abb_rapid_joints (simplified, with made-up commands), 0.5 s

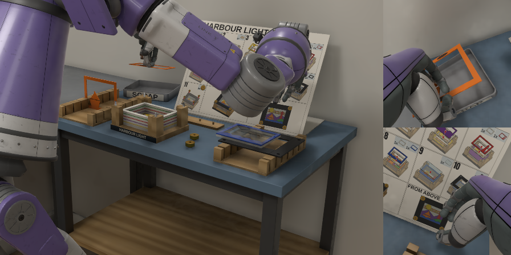R joints 52 49 -22 93 57 -63 19, 569 -291 115, 0 26 -97, 100 4 1, 22, tips 15 28 124, 24 65 125, 6 66 125, -10 40 66. L joints 83 33 -59 78 39 -83 58, 622 209 106, -16 -5 -99, -91 -37 17, 0, tips 18 -34 107, 19 -54 108, 7 -45 63, -10 -42 56. Torso joints 457. Base. Camera -660 -885 503, 77 55 -34, 59 -81 2
T_ROB_R: MoveAbsJ [51.7,48.8,-21.5,93.0,57.2,-63.3,19.1], v10, fine, tool0;
T_ROB_R: g_MoveTo 22.5;
T_ROB_R: Set_thumb [15.1,28.0,124.2];
T_ROB_R: Set_index [23.6,65.2,125.1];
T_ROB_R: Set_middle [6.0,65.7,125.2];
T_ROB_R: Set_ring [-9.9,40.4,66.1];
T_ROB_L: MoveAbsJ [82.6,32.8,-58.7,77.7,38.6,-83.0,57.9], v10, fine, tool0;
T_ROB_L: g_MoveTo 0.0;
T_ROB_L: Set_thumb [17.8,-34.3,106.6];
T_ROB_L: Set_index [18.8,-53.8,108.2];
T_ROB_L: Set_middle [6.7,-44.5,62.9];
T_ROB_L: Set_ring [-9.8,-42.4,56.1];
Set_torso [456.7];
Set_base [0.0,0.0,0.0];

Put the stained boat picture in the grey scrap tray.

T_ROB_R: MoveAbsJ [51.8,48.6,-21.6,92.9,57.1,-63.4,19.2], v60, fine, tool0;
T_ROB_R: g_MoveTo 22.2;
T_ROB_R: Set_thumb [15.1,28.6,124.2];
T_ROB_R: Set_index [23.6,65.9,125.1];
T_ROB_R: Set_ring [-9.9,40.2,66.9];
T_ROB_L: MoveAbsJ [82.7,32.7,-58.7,77.5,38.6,-82.8,57.7], v60, fine, tool0;
T_ROB_L: g_MoveTo 0.2;
T_ROB_L: Set_thumb [17.7,-40.7,103.4];
T_ROB_L: Set_index [19.8,-47.0,104.2];
T_ROB_L: Set_middle [6.7,-44.6,62.9];
T_ROB_L: Set_ring [-9.8,-42.4,56.0];
Set_base [27.2,13.9,0.0];
